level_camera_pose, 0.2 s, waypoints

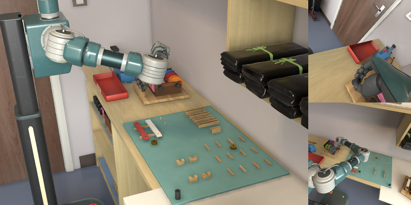R -85 723 1730, -1 100 3, -72 -3 70, 10, tips 15 33 124, 24 58 126, 7 59 126, -10 42 56, -22 42 51. Base. Camera 833, -2 43 90, 100 4 0
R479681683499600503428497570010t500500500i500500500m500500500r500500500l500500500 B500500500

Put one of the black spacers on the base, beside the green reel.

R477680696499600504428497570000t501511497i499495498m499492497r500501500l501499501
